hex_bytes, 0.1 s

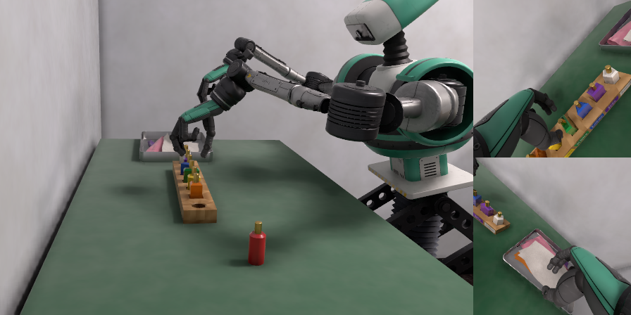R -66 200 1534, 1 100 0, -96 1 -29, 32, tips 15 23 124, 23 70 125, 7 70 125, -10 40 66, -21 39 60. L -94 261 1092, -5 100 -3, 100 5 -6, 37, tips 15 -21 125, 24 -73 125, 7 -73 125, -10 -41 66, -22 -39 59. Base. Camera 370, 1 24 97, 100 -5 0

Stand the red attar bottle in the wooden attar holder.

800800800800800800A9C8008008008008008008008008008008008008008008007848387BD8008008009E8800800800800800800800800800800800800800800800800800800
